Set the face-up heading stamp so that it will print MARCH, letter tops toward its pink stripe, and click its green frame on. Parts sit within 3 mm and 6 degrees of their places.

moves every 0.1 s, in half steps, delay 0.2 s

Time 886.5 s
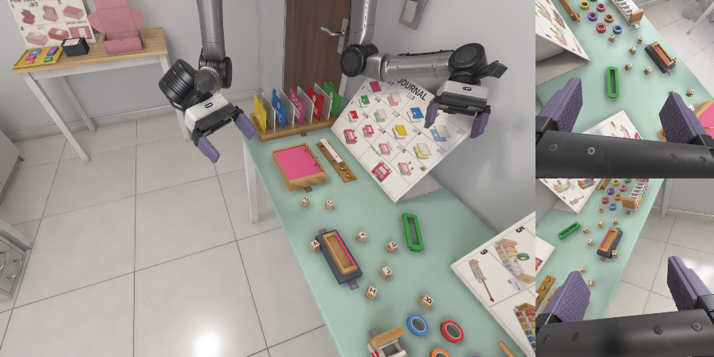C547 R483586358564550442432501427094e458592462 L613592379467554423407497537094e580589477

hold
B500500498
B501500493
B501500485
B502500477
B503500470
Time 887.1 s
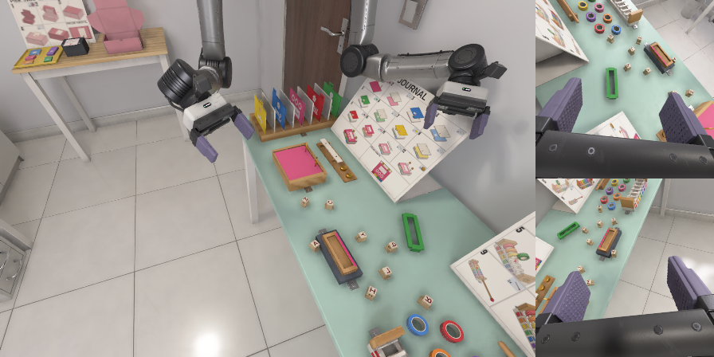C547 R481586358563550441431501428094e457592462 L612592377466554423408497538094e580589476

B503500463
B504500456
B505501449
B505501443
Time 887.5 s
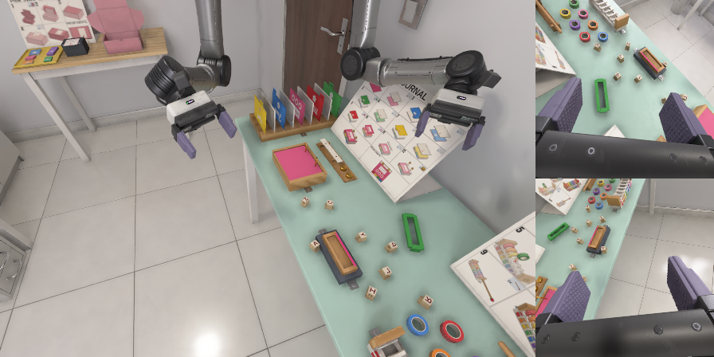C547 R469586361557550435424501434094e456592466 L601592367459554427412497547094e579589470

B506501438
B507501432
B507502428
B507503424
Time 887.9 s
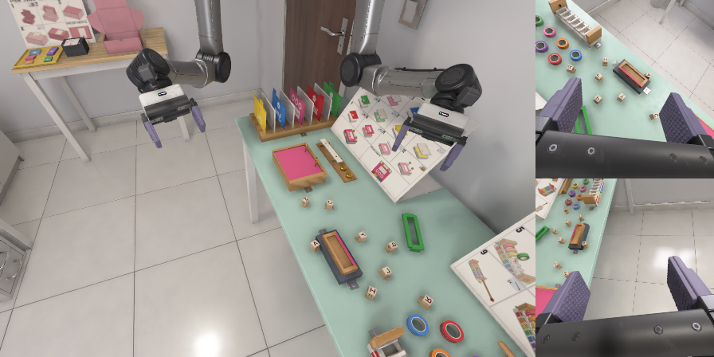C547 R449586369545550426414501449094e454592474 L579593352447554435421497562094e576589457

B508503421
B508503419
B508504417
B508505415
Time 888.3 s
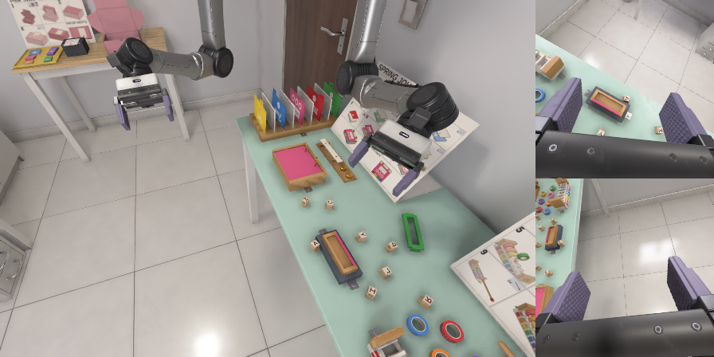C547 R422586386524550417404501472094e454592488 L544592337432554451440497580094e567589438

B508506414
B507506415
B507506416
B506506418
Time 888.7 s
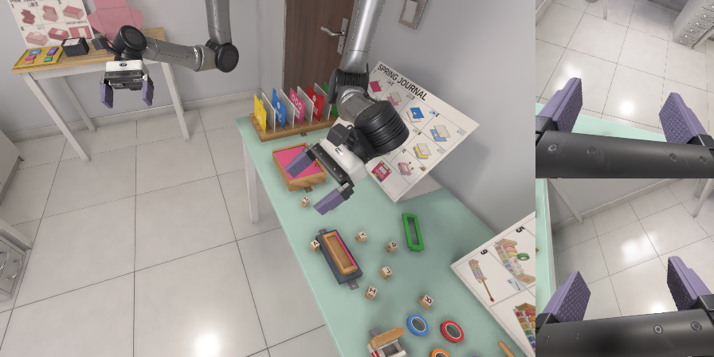C547 R403586410503550413400501498094e459592500 L508592331422554470462497592094e555589423

B506507420
B505507423
B504506426
B504506430
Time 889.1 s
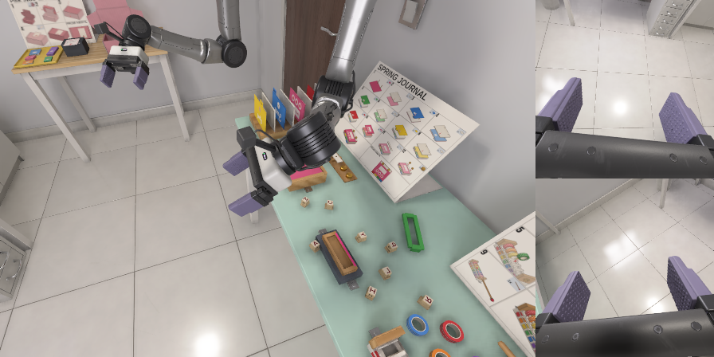C547 R391586436482550415402501522094e468592510 L475592334417554489485497599094e542589412

B503506435
B502505440
B502504446
B501504452
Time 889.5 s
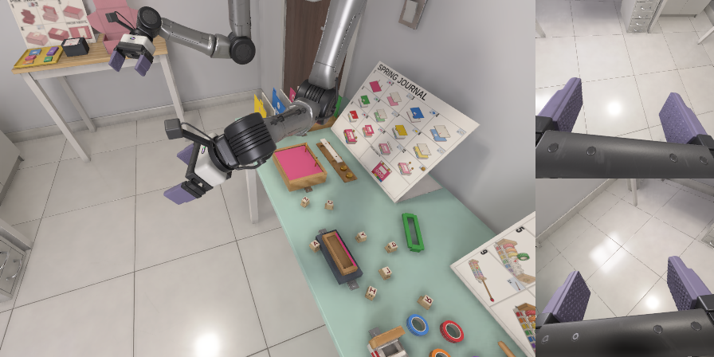C547 R387586457467550420408501538094e474592516 L451592342416554504503497600094e533589408

B501504459
B501503466
B501503473
B500502481
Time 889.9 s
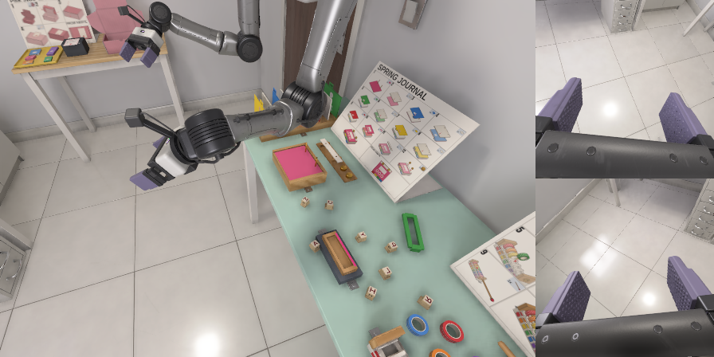C547 R387587474457550425414501551094e482592521 L435593351417554515516497599094e524589405

B500501488
hold
hold
hold
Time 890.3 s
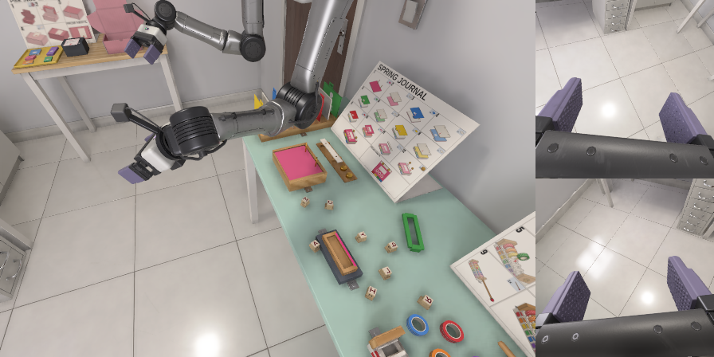C547 R388587480453550427416501555094e486592522 L429593355418554520521497598094e521589404

hold
hold
hold
hold
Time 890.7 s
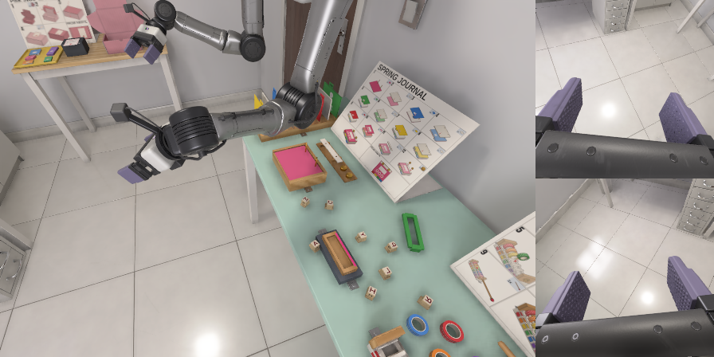C547 R388586480453550427416501555094e486592522 L429592355418554520521497598094e520589404

L506504501497504500500
L511510501494508499500e519502488
L517516502490512500500e532504480
L525522503487518500500e545504473
L535528506484522499500e556504464
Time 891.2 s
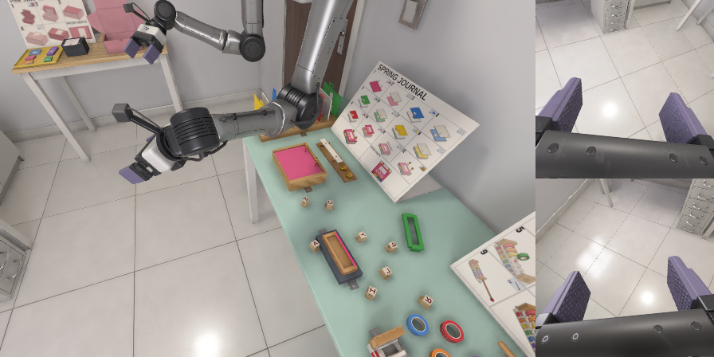C547 R387586480453550427416501555094e486592522 L430593355419555521524499597094e522589403

L545534508484528499500e567500458
L553540512483532498500e577496453
L562546515483536498500e585490447
L573552519485540497500e591482444
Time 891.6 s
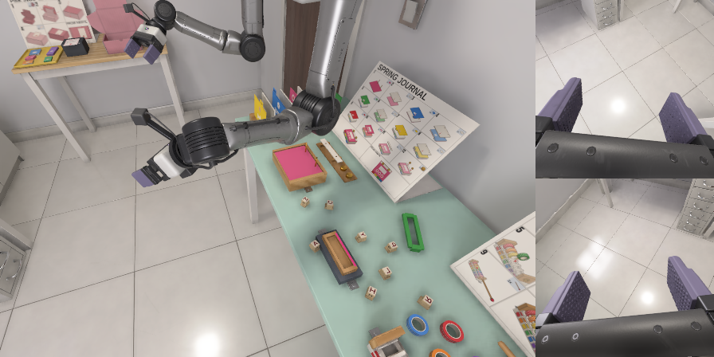C547 R388586480453550427416501555094e486592522 L437599357423558527539509592094e534590396

L586554522488542497500e596474441
L595556525489542496500e599464438
L604556526491544495500e598456437
L612554527495544494500e592446436
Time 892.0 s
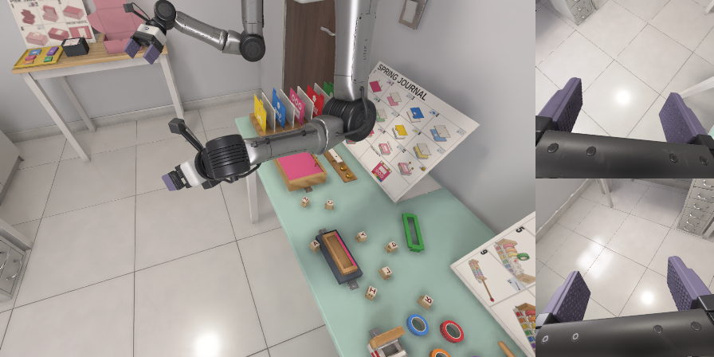C547 R387586480453550427416501555094e485592522 L453610361434563541563518575094e553586384

L620550524499542493500e585438437
L626544522504538492500e581430437
L626536519505534491500e570426440
L625530517505532491500e560426443
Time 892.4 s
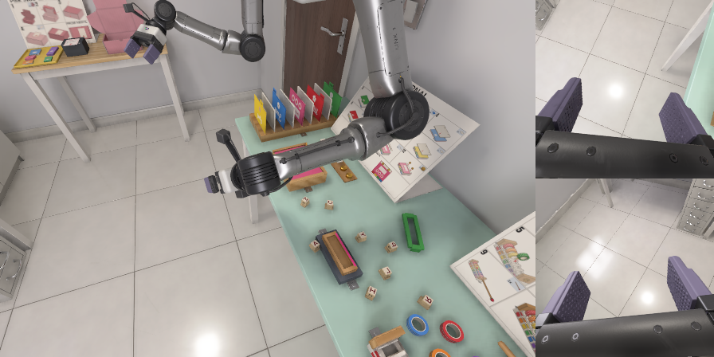C547 R387586480453550427416501555094e485592522 L480623367455568558586517548094e577571367

L621522512508528491500e550426446
L615514507508524491500e539428452
L604508503507520489500e530432457
L592504502505516491500e522440463
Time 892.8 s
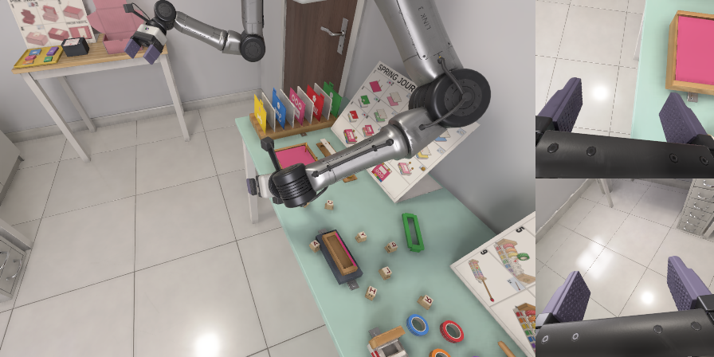C547 R388587480453550427416501555094e485592522 L503628370471567568595510530094e586560358

L577500501507512492500e514448469
L563498499505510494500e509458475
L547498499504508495500e505468481
L530498500e503480488
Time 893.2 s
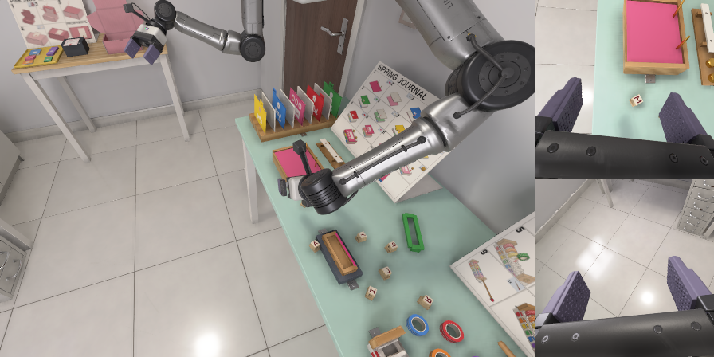C547 R388586480453550427416501555094e485592522 L523629370484565574598503519094e591546350

L513500500502502499500
L503500500
hold
hold
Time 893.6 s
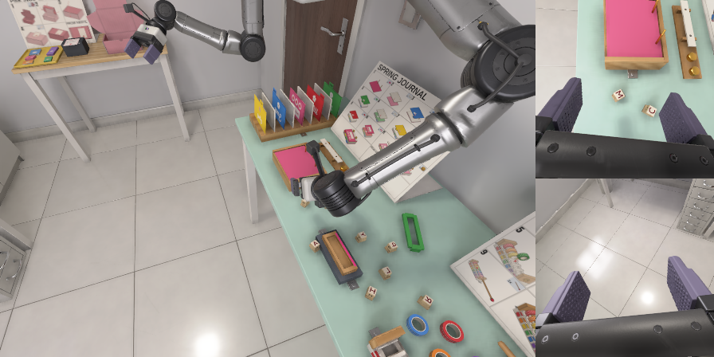C547 R388586480453550427416501555094e486592522 L530629370488564576599500515094e592542348

hold
L501508507500490500460
L501516514500478500460
L502524519499470498460
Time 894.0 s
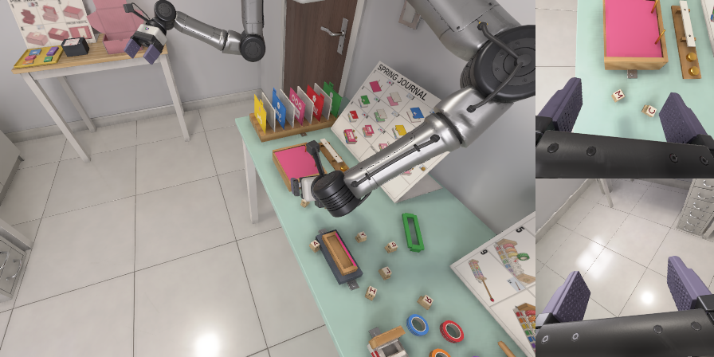C547 R387586480453550427416501555094e486592522 L530629370488564575599500516094e592542348

L499528516497466500500
L499530511497466500500
L500532510499466498460
L497534510499466498462
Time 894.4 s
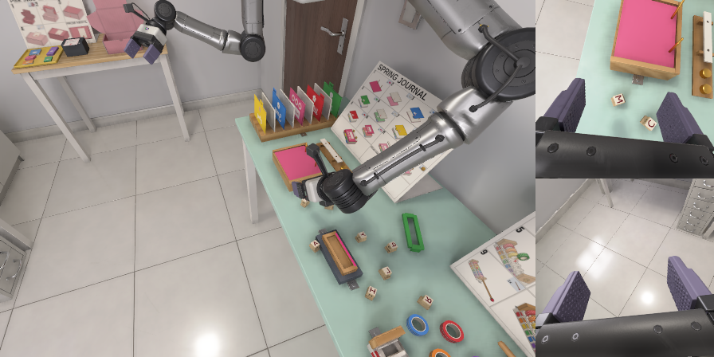C547 R387586480453550427416501555094e486592522 L530634373472565570593500537082e596543352

L496534508497466500500
L495534506497466500500
L496532505499466498500
L495526504499472498500
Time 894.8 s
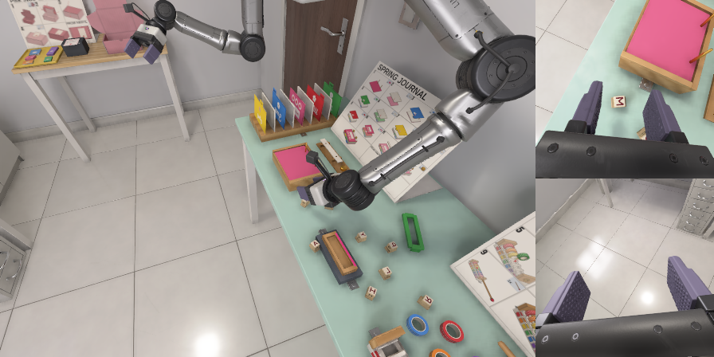C547 R387586480453550427416501555094e486592522 L530641375456566560581500559046e601548360

L497518502499480498500
L496510501
hold
hold
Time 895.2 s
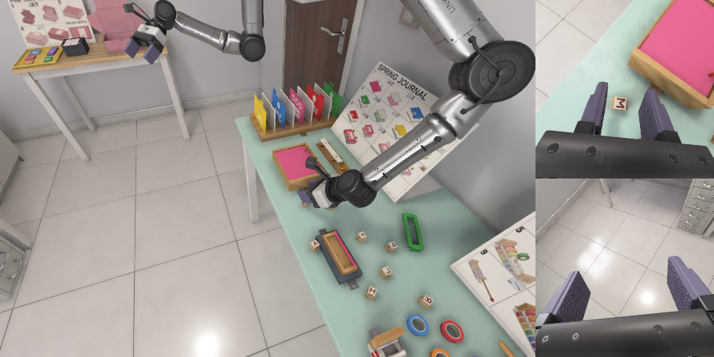C547 R388586480453550427416501555094e486592522 L529646376446567551568499573040e603552368

hold
L496520505498500501494
L492538509
L490538510
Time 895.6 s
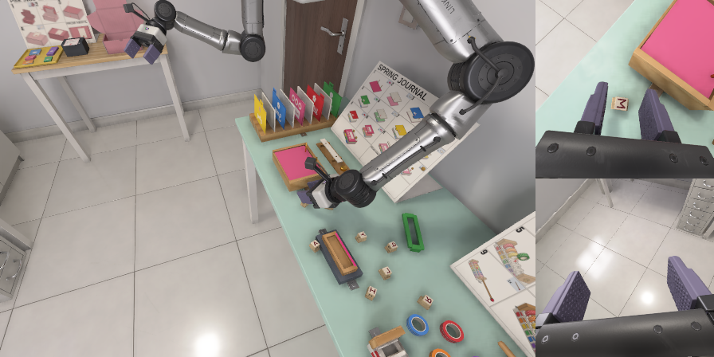C547 R388586480453550427416501555094e486592522 L529647376446567551568500573040e603552368

L495524504
L500512497
L500504500
hold
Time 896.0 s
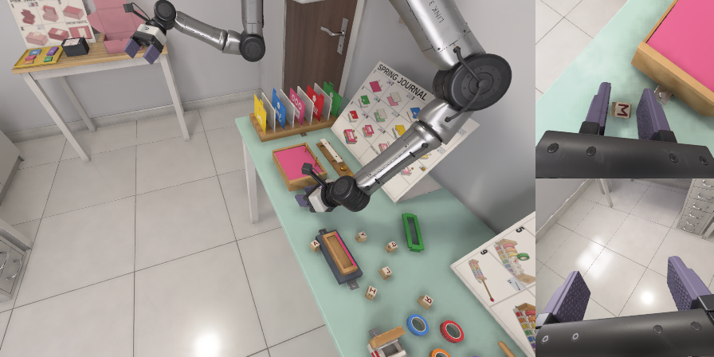C547 R387586480453550427416501555094e486592522 L527654377446567550568500573034e600558371

L500500500500500500466
L502500499
hold
hold
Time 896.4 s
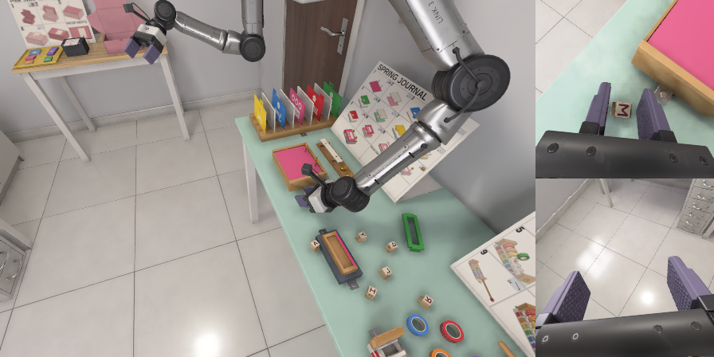C547 R388586480453550427416501555094e486592522 L527654377446567550568500573032e599558371

hold
hold
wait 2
L500470500
L502442496
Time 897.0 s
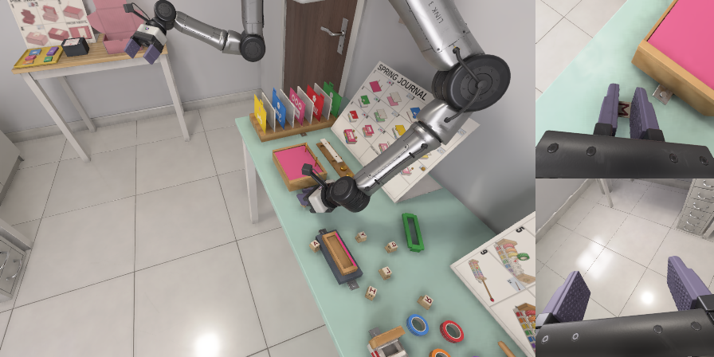C547 R388586480453550427416501555094e486592522 L527654377446567550568500573017e599558372

L512436473500508500500
L519448450501516502500
L526460426501522502500
L535472412500524500500
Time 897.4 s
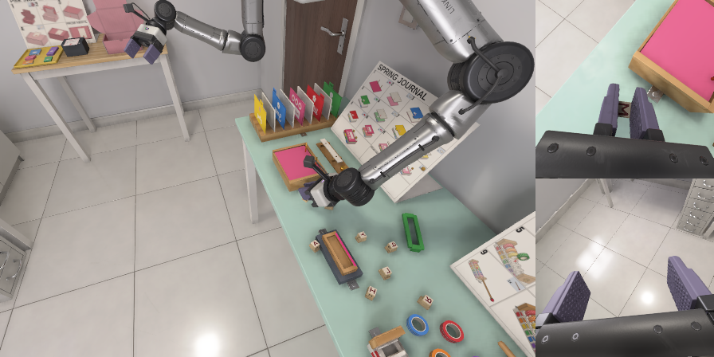C547 R388586480453550427416501555094e486592522 L529643374448567552571500570017e603549364

L539480404500524500500e476478453
L538486402500524500500
L538490402500526500500
L540496401500526500500
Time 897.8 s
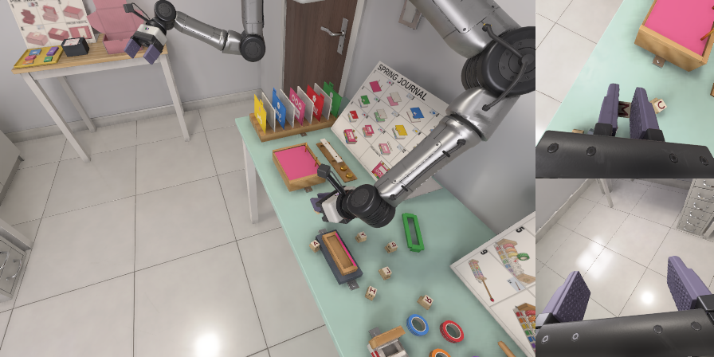C547 R388586480453550427416501555094e486592522 L535638358456567560581501559017e600544357

L540502401499524498500
L538508405499524498500
L529516427499520498500
L520522451500516497500
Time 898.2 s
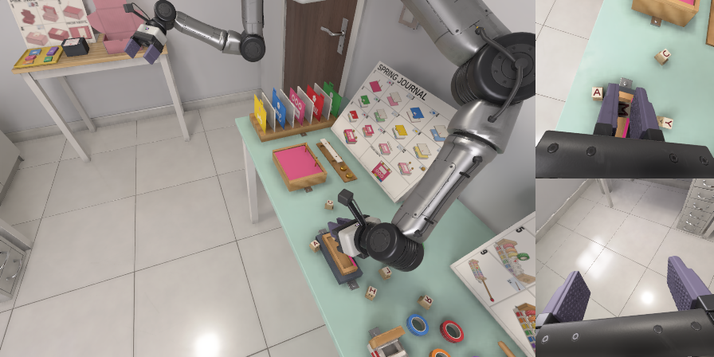C547 R388586480453550427416501555094e486592522 L544637336467567567590501543017e592546350

L511516479
L504508495
hold
hold
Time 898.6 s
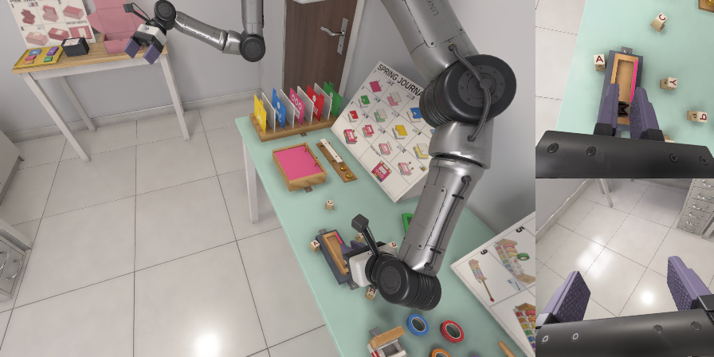C547 R387586480453550427416501555094e486592522 L548639325475567570594500533017e580552347

hold
hold
L498502501502500496500
L497506500505500486500
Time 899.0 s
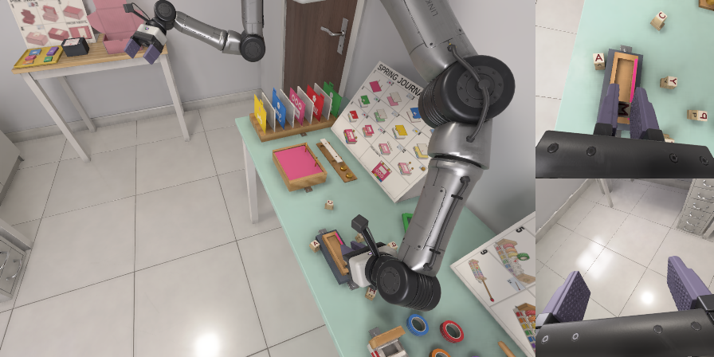C547 R387586480453550427416501555094e486592522 L548640325476567570594500533017e580552347

L496510501505500481500
L497510500
L500512500
L501512502
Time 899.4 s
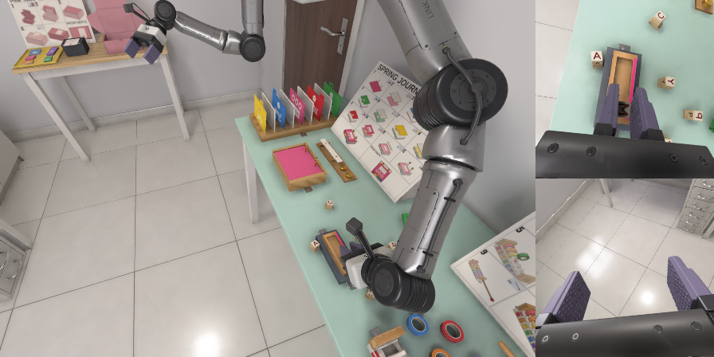C547 R387586480453550427416501555094e486592522 L548641325481567572594491533017e577553346

L498512501
L500512500
L500510500
L497506500
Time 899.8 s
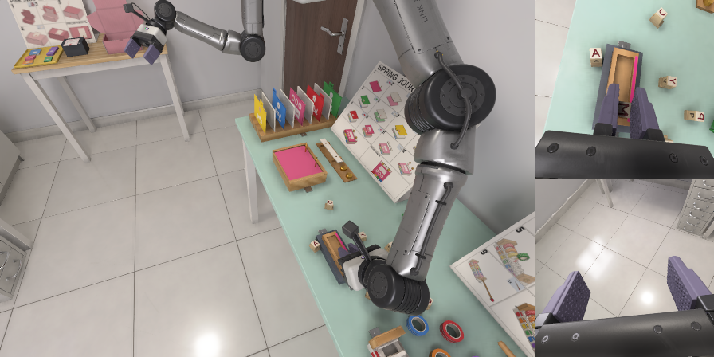C547 R388586480453550427416501555094e486592522 L548643325482567572594490533017e575555347

L497504500
L499506498498500504500
L503508498497500510500
L506508498495500514500
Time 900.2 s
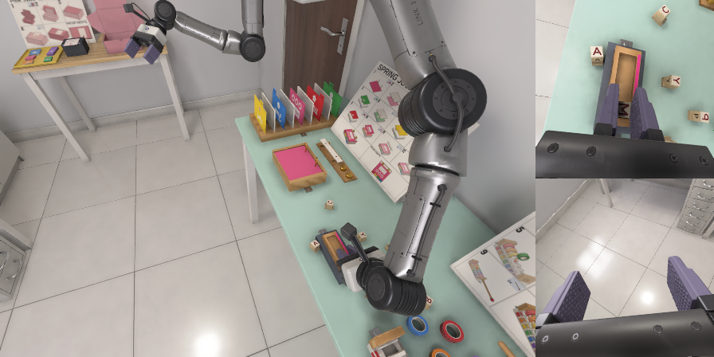C547 R388586480453550427416501555094e486592522 L547645325482567572594490533017e573557347

L504506499495500514500
L502506499
L500504500500500503500
hold
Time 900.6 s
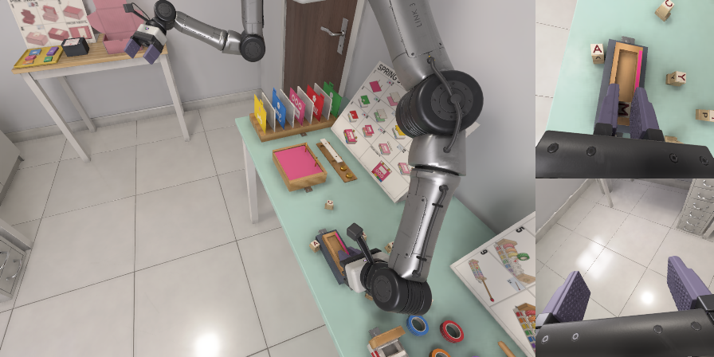C547 R388586480453550427416501555094e486592522 L548647324476567570594500533017e573558348

hold
L500502500500500500512
hold
hold
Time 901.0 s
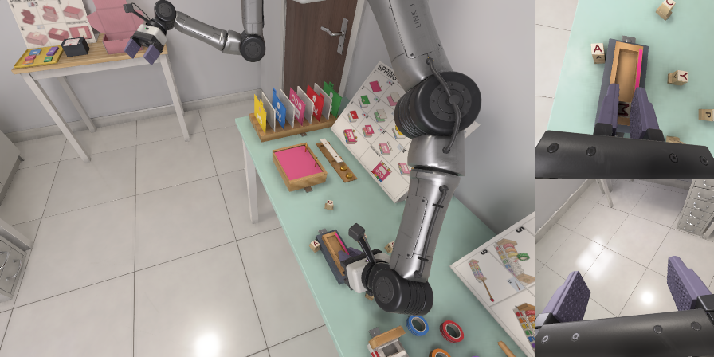C547 R388586480453550427416501555094e486592522 L548647324476567570595500533017e572558348

hold
hold
hold
L500480500
L498464501500502500511
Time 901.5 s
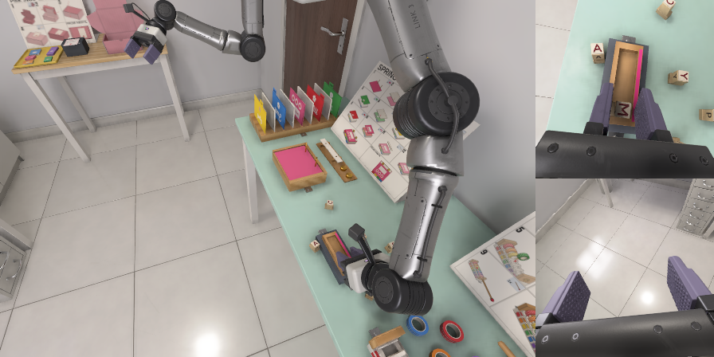C547 R388586480453550427416501555094e486592522 L548647324476567570595500533029e572559348

L500464503500512500500
L493474508500524500500
L486484511501532502500
L483488513501536502500
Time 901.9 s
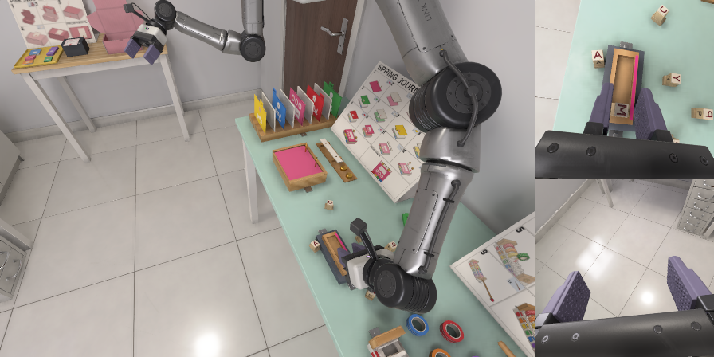C547 R388587480453550427416501555094e485592522 L548642324478567571596500529029e578554347

L479490516502538499500
L479492516502538499500
L479496516500538500500
L479498516500538500500
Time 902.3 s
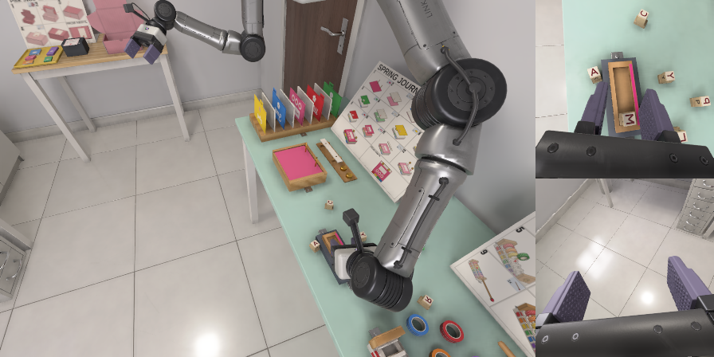C547 R388586480453550427416501555094e486592522 L545639327497567574600500504040e576552345

L478500514502538499500
L478500514503538500500
L478502514501538502500
L479506516500538500500
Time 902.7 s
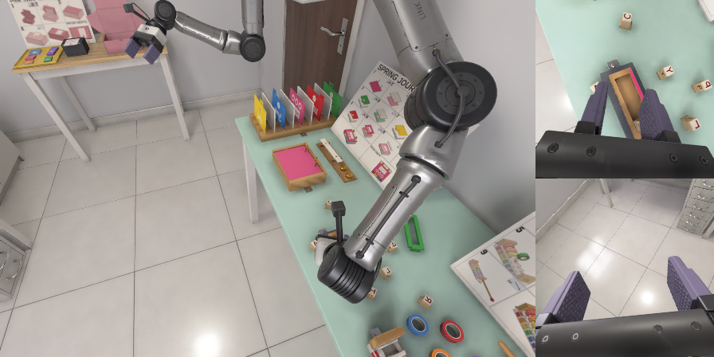C547 R388586480453550427416501555094e486592522 L540638331521566572596500472040e570554343

L479508516502538499500e471508495
L478510514502538499500
L481510512500538500500
L484516512500536500500
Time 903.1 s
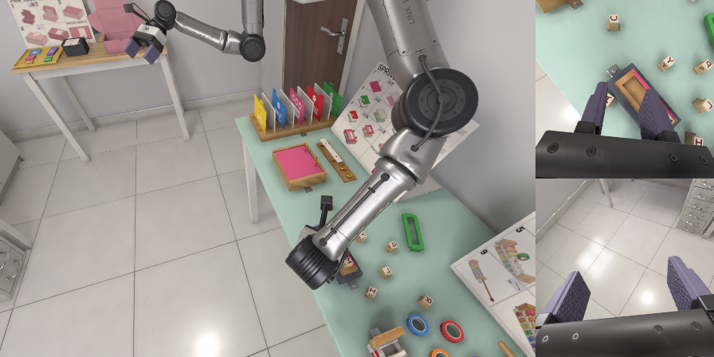C547 R388586480453550427416501555094e486592522 L535640334540566564584500446040e564556343

L489522511500538500500
L492524509500536500500
L498520507502530499500
L501516502500522497500
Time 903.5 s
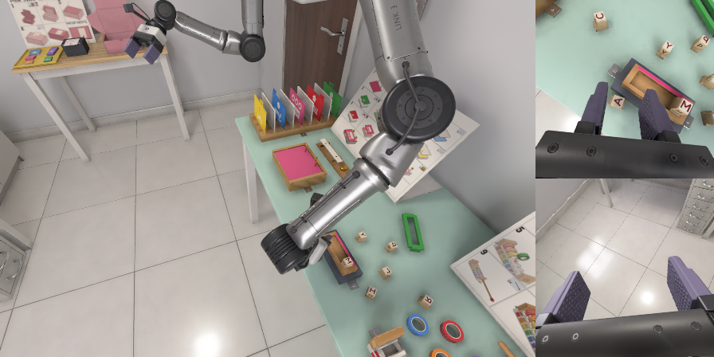C547 R388586480453550427416501555094e485592522 L532643336554566552569500428040e560558343

L503508500499512498500
L500502500
L502500499
hold
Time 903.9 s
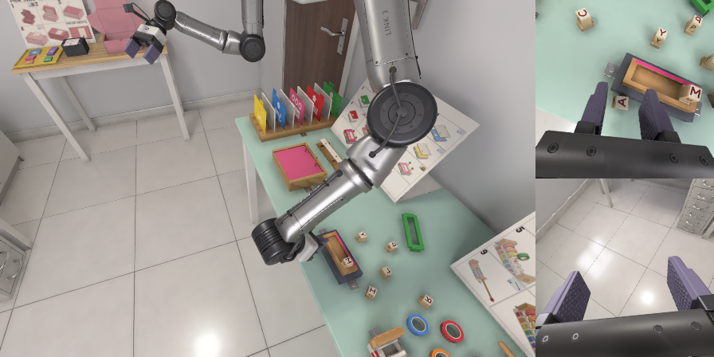C547 R387586480453550427416501555094e485592522 L532646337563565542556500417040e556560345

L500504500500500500494
L505520504
L511536507
L509536508
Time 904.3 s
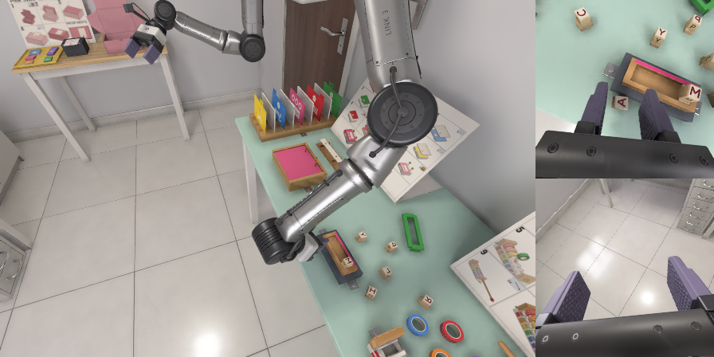C547 R388586480453550427416501555094e485592522 L532647337563565542555500417040e556561345

L504526505
L500512500
hold
hold
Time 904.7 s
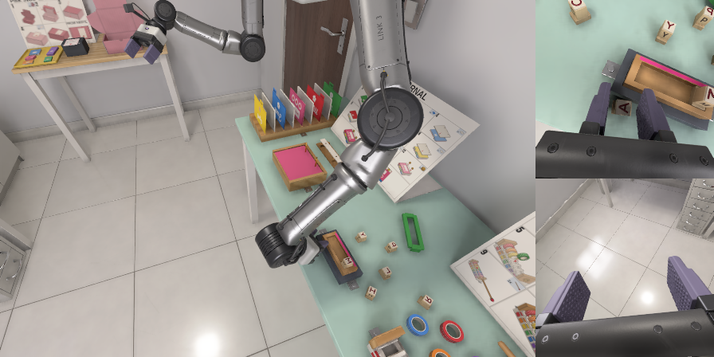C547 R387586480453550427416501555094e485592522 L534653339563565542556500417034e553564348

L502500499498500501466
hold
L500500500500500500500
hold
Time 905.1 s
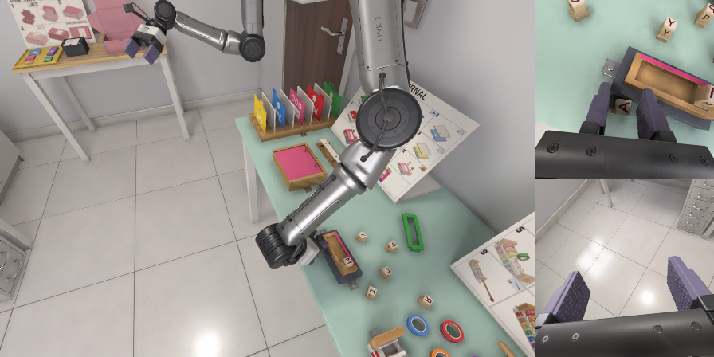C547 R387586480453550427416501555094e485592522 L534653338563565542556500417034e554564348

hold
hold
hold
hold
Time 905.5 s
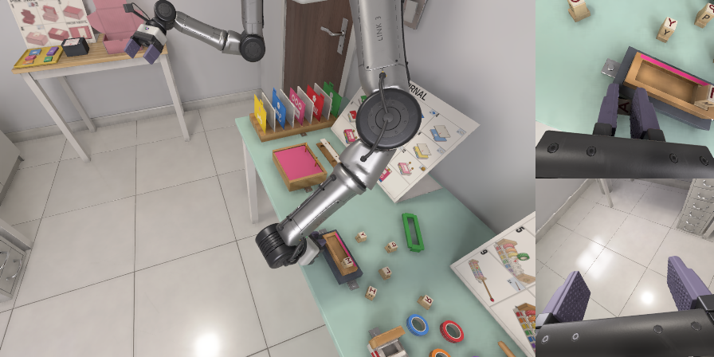C547 R388586480453550427416501555094e485592522 L534653338563565542556500417017e554564348

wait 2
L500472500
L500446500500502500500
L504450495500512500500
L505472496502522499500
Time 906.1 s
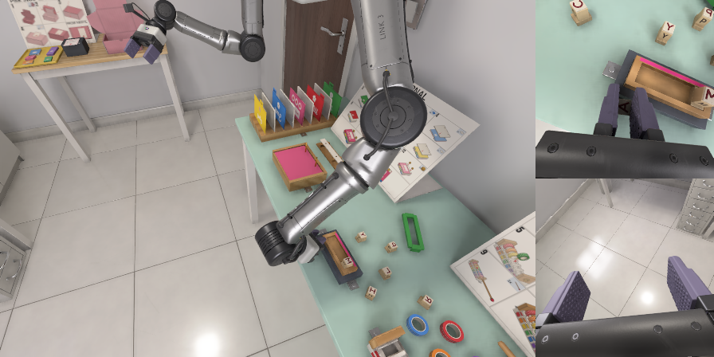C547 R387586480453550427416501555094e485592522 L534650339563566541555500417017e555563347

L503484498502530499500
L506484495500536500500
L510484490500538500500
L511486489500536500500
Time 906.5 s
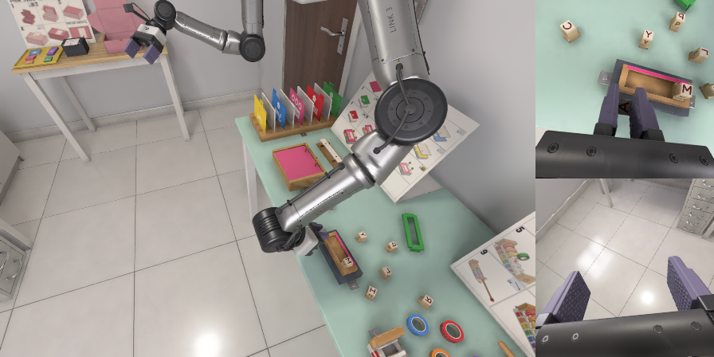C547 R387586480453550427416501555094e485592522 L535643338570565530540500408017e559558343

L510486490500536500500
L513488490500536500500
L514488489500538500500
L513490487500538500500
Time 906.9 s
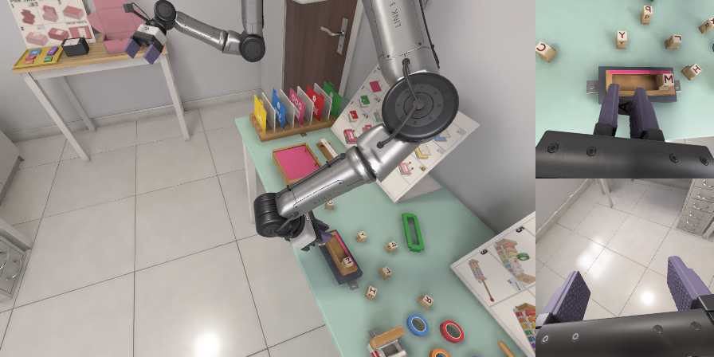C547 R388586480453550427416501555094e485592522 L537640335575565510513500401017e561555341

L511492489500536500500
L513492487499536498500
L514492489500536500500
L514492489500536500500
